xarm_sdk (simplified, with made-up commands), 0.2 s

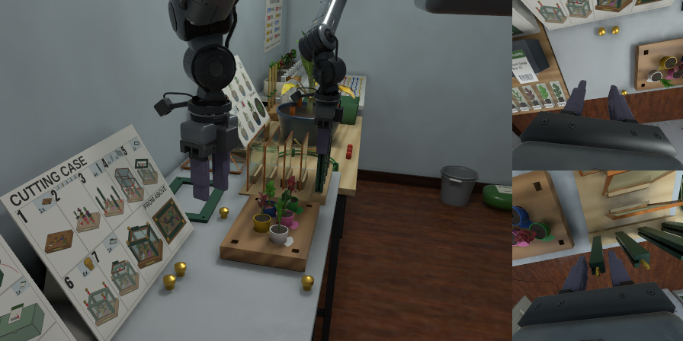R 260 -237 162, 0 0 -100, -3 -100 0, 40. L 411 287 248, 0 0 -100, -35 -94 0, 42. Base. Camera 182 961 571, 20 -90 -38, -97 -23 3
right.set_servo_cartesian([259.9, -236.8, 162.3, 180.0, 0.2, -1.7])
right.set_gripper_position(361)
left.set_servo_cartesian([410.6, 287.3, 247.6, 179.9, 0.1, -20.5])
left.set_gripper_position(378)
base.move(0.0, 0.0, 0.0)

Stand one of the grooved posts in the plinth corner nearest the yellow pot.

right.set_servo_cartesian([259.8, -236.6, 162.3, 180.0, 0.1, -1.7])
right.set_gripper_position(0)
left.set_servo_cartesian([410.6, 287.4, 247.6, 179.9, 0.1, -20.5])
base.move(-0.2, -0.1, 0.0)
